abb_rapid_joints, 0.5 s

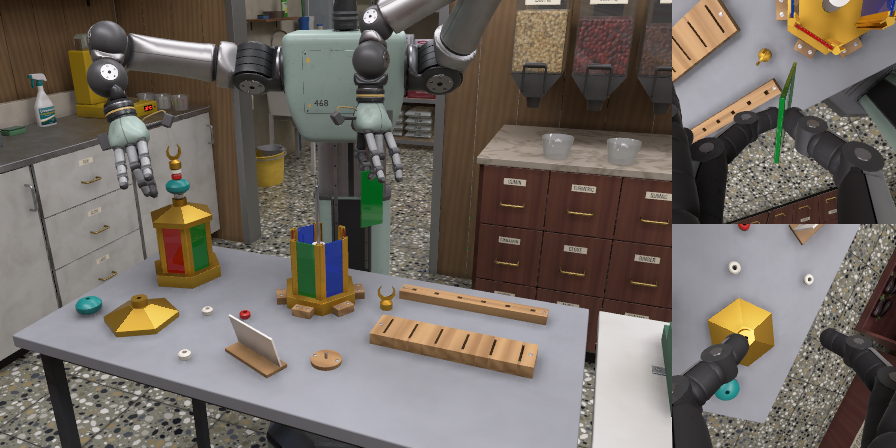R joints 129 75 -118 109 -71 20 111, 521 -359 1135, 26 35 -90, 91 22 35, 53, tips 0 -36 145, 23 103 129, 0 35 147, -23 103 129. L joints 140 22 -114 137 -57 20 -122, 378 75 1134, 16 -1 -99, -81 -57 -13, 0, tips 0 7 144, 23 -85 143, 0 -8 146, -23 -79 144. Torso joints 803. Base. Camera 1613 140 1489, -93 -10 -36, -10 99 -2
T_ROB_R: MoveAbsJ [129.0,75.3,-118.3,109.0,-70.9,20.4,111.1], vmax, fine, tool0;
T_ROB_R: g_MoveTo 52.9;
T_ROB_R: Set_thumb [0.0,-36.0,144.8];
T_ROB_R: Set_index [23.0,102.5,129.3];
T_ROB_R: Set_middle [0.0,34.6,146.7];
T_ROB_R: Set_ring [-23.0,102.6,129.3];
T_ROB_L: MoveAbsJ [139.5,21.9,-114.2,136.8,-57.5,19.8,-122.5], vmax, fine, tool0;
T_ROB_L: g_MoveTo 0.0;
T_ROB_L: Set_thumb [0.0,6.7,144.2];
T_ROB_L: Set_index [23.0,-84.6,142.7];
T_ROB_L: Set_middle [0.0,-8.3,146.0];
T_ROB_L: Set_ring [-23.0,-78.8,144.4];
Set_torso [803.5];
Set_base [0.0,0.0,0.0];

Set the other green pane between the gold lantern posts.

T_ROB_R: MoveAbsJ [129.0,75.3,-118.3,109.0,-70.9,20.4,111.2], vmax, fine, tool0;
T_ROB_R: g_MoveTo 53.3;
T_ROB_R: Set_thumb [0.0,-36.4,144.8];
T_ROB_R: Set_index [23.0,102.3,129.4];
T_ROB_R: Set_middle [0.0,34.2,146.7];
T_ROB_R: Set_ring [-23.0,102.3,129.4];
T_ROB_L: MoveAbsJ [141.6,14.7,-110.5,131.9,-47.4,24.3,-161.6], vmax, fine, tool0;
T_ROB_L: g_MoveTo 0.6;
T_ROB_L: Set_thumb [0.0,-13.7,131.9];
T_ROB_L: Set_index [23.0,-89.3,139.4];
T_ROB_L: Set_middle [0.0,23.0,125.8];
T_ROB_L: Set_ring [-23.0,-78.4,144.6];
Set_base [-0.1,0.0,0.0];
